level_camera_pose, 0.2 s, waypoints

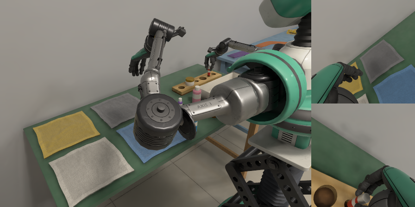R 339 610 1412, 0 100 1, -47 -1 88, 10, tips 15 33 124, 24 58 125, 6 58 125, -11 43 56, -22 42 51. L -42 363 781, 0 100 0, 62 0 -79, 96, tips 15 12 123, 21 -106 124, 4 -106 125, -13 -107 122, -28 -104 102. Base. Camera 694, -2 53 85, 100 4 0
R585653603500600501453499588010t500500500i500500500m500500500r500500500l500500500 L489591445500600500562500421096t500500500i500500500m500500500r500500500l500500500 B500500500

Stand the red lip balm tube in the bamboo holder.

R584653603500600501453499588000t502514496i498493497m500493497
